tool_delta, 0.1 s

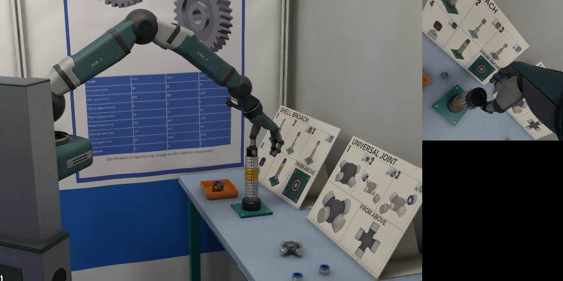R 163 539 1834, -10 99 -6, 92 11 38, 52, tips 13 15 124, 22 82 126, 4 82 125. Camera 746, 0 26 96, 100 1 0

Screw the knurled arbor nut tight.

R521473498487495492505t501495500i500501500
